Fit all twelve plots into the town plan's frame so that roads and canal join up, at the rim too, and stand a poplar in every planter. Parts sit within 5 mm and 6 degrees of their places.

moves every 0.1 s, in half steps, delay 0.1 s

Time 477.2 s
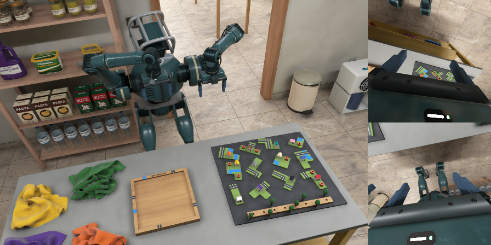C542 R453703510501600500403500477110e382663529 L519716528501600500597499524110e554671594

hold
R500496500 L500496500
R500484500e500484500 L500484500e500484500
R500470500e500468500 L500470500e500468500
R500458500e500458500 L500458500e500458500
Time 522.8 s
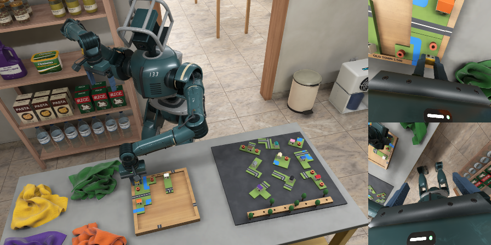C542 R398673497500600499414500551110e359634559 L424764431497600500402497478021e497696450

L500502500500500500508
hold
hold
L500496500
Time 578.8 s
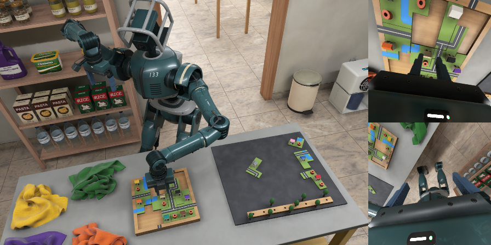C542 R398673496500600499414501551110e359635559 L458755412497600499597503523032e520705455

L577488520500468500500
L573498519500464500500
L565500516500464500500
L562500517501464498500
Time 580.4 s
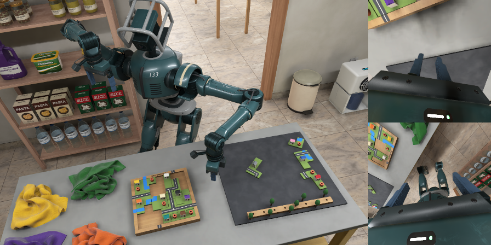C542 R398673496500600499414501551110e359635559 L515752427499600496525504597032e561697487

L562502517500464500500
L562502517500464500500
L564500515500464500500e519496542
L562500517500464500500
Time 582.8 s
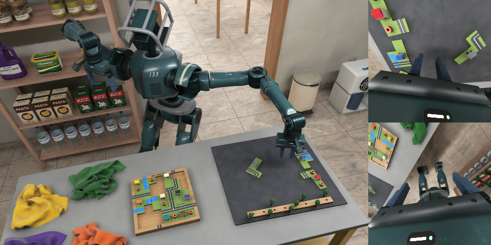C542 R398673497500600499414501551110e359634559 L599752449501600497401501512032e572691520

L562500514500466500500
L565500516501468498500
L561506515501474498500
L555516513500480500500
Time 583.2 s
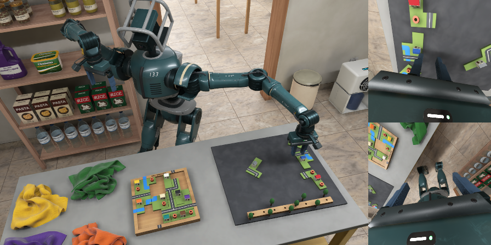C542 R398673497500600499414501551110e359634559 L615752453501600498401501485032e571692515

L543526509498488499500
L524532505
L510528503
L503514500500500500500
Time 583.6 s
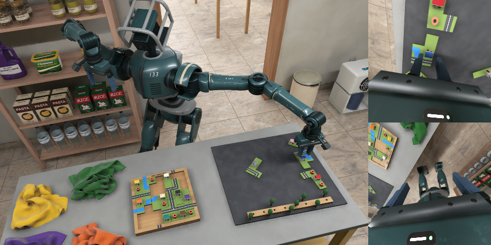C542 R398673496500600499414501551110e359634559 L621758455501600498402501480032e571694512

hold
hold
hold
L500508503e502512504
L500518503e500512503
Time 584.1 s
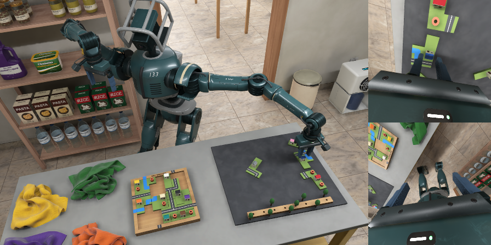C542 R398673497500600499414501551110e359634559 L621759454501600498402501480032e571695511

L500526503
L502528501
L500522500
L500514500
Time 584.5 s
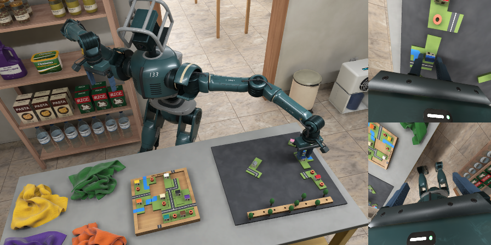C542 R398673497500600499414500551110e359635559 L621764455501600498402501480032e571697511

L500508500
hold
hold
L500498500500500500468
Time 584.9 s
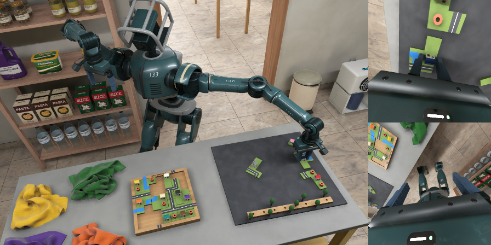C542 R398673496500600499414500551110e359635559 L621766455501600498402501480032e570698510

hold
L500500500
hold
hold
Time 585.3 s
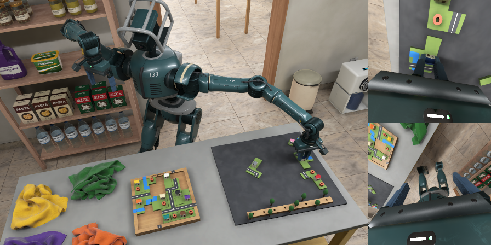C542 R398673497500600499414500551110e359635559 L621766455501600498402501480021e570698510

hold
L500486500
L500466500
L497448500
L488436499500502500500
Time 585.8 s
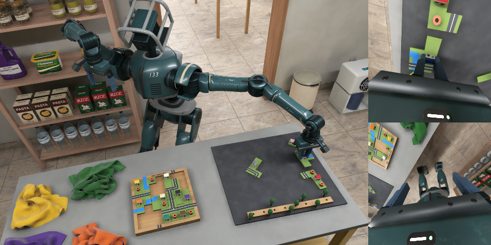C542 R398673496500600499414500551110e359635559 L621759455501600498402501479021e571695512

L459440495500514500500
L434452491500524500500e507482540
L424472488500532503500e503494540
L427492491500536503500
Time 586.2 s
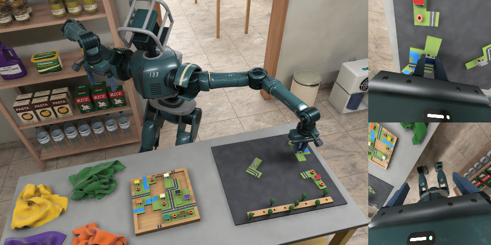C542 R398673497500600499414500551110e359634559 L609749453501600497400501496021e572691520

L430502490500538503500
L431502489499538502500
L433500490499538502500
L433500490499538502500
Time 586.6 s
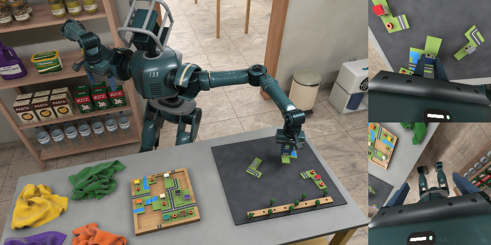C542 R398673496500600499414500551110e359634559 L595749451501600497402501521021e572690523

L433500490499540502500
L434500491499538502500
L434500491502538501500e501508496
L433500490502538501500
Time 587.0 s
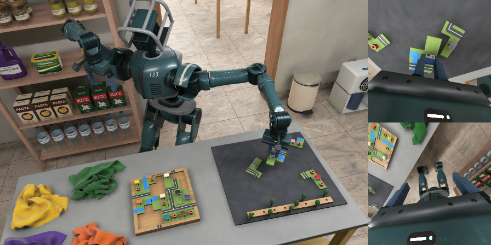C542 R398673497500600499414500551110e359634559 L581749448500600497413502548021e572690525

L434500488499538502500
L433500490499538502500
L433498490499538502500
L433498490500538500500
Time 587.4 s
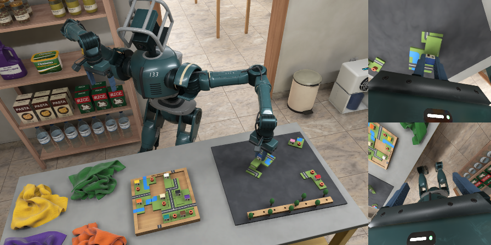C542 R398673497500600499414500551110e359634559 L564749446499600497433502574021e572691522

L433500490500538500500
L433500490499538502500
L434500488499538502500
L436500489500538500500e497514470
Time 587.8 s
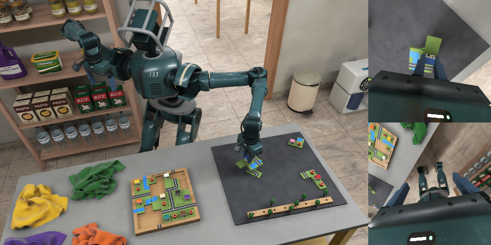C542 R398673497500600499414500551110e359634559 L549749443498600497458502590021e571691517

L434500491500538500500
L433500490499538502500
L436500489499538502500
L436498489500538500500
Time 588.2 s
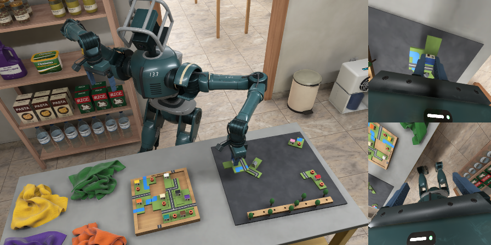C542 R398673496500600499414500551110e359634559 L536749441497600497482503598021e570693511

L434498488500538500500
L433500490500538500500
L433500490500538500500
L434500488499538502500
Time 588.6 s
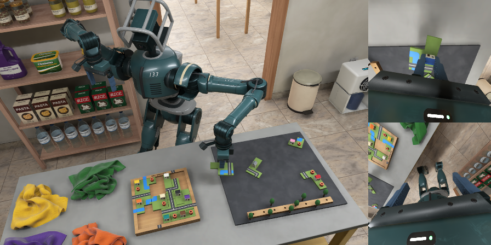C542 R398673496500600499414500551110e359634559 L519749438497600498515503599021e567695499

L434500488497538500500
L436498489498538499500
L434498491500538500500
L433500490500538500500
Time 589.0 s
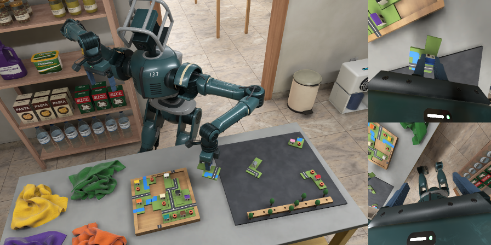C542 R398673497500600499414500551110e359634559 L506749436497600498539503592021e563696491

L434500488500538500500
L434500488500538500500
L434500488498538499500
L434500488497538500500
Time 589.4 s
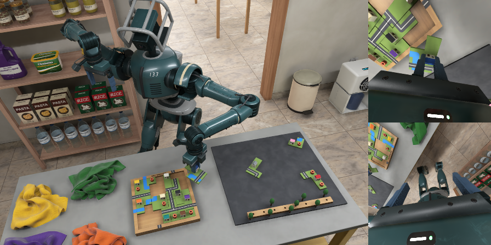C542 R398673496500600499414500551110e359634559 L490749434497600498567503574021e553700476

L434498488499538502500
L434498488500538500500
L434500488498538499500
L433500490498538499500e448502459
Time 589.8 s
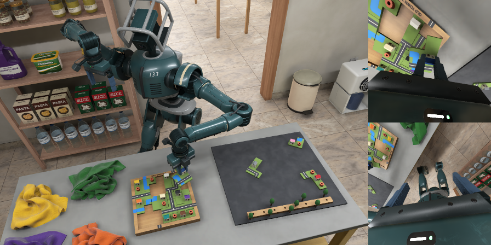C542 R398673496500600499414500551110e359634559 L477749432497600499584503555021e545702469

L433500490498536499500
L433498490500534500500
L431504489500530500500
L431510489498524499500
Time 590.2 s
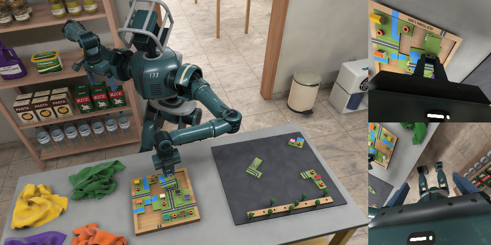C542 R398673497500600499414500551110e360635559 L460749429497600499596503528021e530703458

L449526492498514499500
L469538495499506502500
L487538498
L496530499
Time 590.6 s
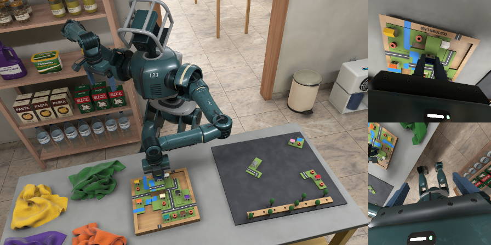C542 R398673496500600499414500551110e360635559 L452756428497600498598503521021e523706456

L500518500
hold
hold
hold
L502506501501500498500
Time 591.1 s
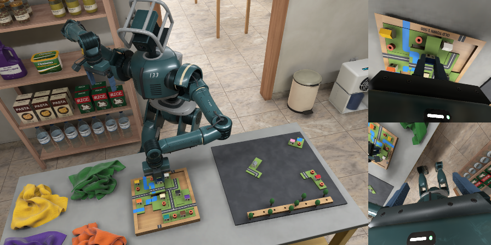C542 R398673497500600499414500551110e360635559 L452758427497600498598503521021e523706456

L502512501
L500514500
L500512500
L500510500
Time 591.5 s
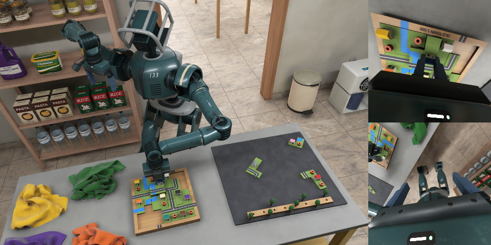C542 R398673496500600499414500551110e360635559 L452761428498600499598502521021e523707456

L500510500
L500510500
L499508502
L500506503
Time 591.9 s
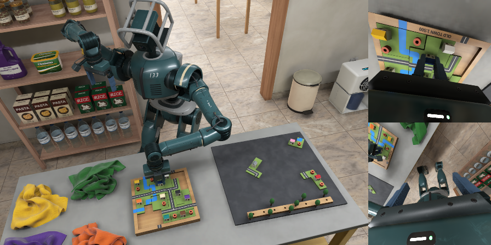C542 R398673496500600499414500551110e360635559 L452763428498600499598502521021e523708456

L502506501
hold
hold
hold
L500500500500498500510
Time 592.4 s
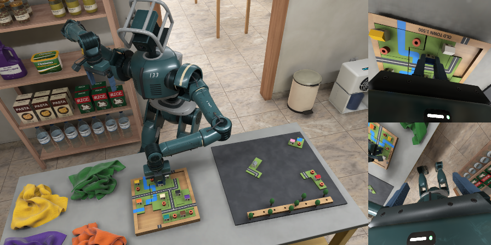C542 R398673497500600499414500551110e360635559 L452764428498600499598503521021e523708456

L500500500500498500508
hold
hold
L500494500
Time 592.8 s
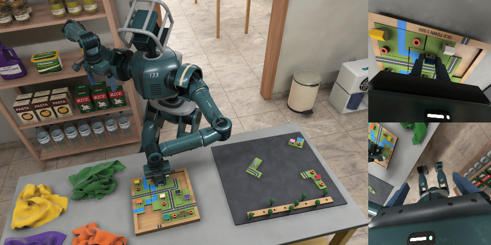C542 R398673497500600499414500551110e360635559 L452764428498600499597503522029e523708456

L500480500
L500466500
L500456500
L500456500
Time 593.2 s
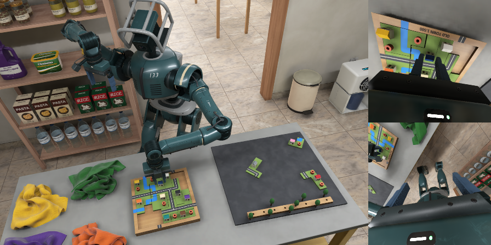C542 R398673497500600499414500551110e360635559 L452757428498600499597503522029e523706456

L498460499
L500472500
hold
hold
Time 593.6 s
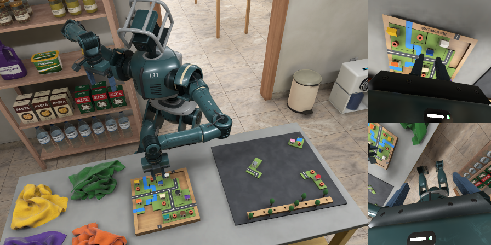C542 R398673497500600499414500551110e360635559 L452751428498600499597503522029e523704455

hold
B502498496
B508491486
L498500499 B515484476
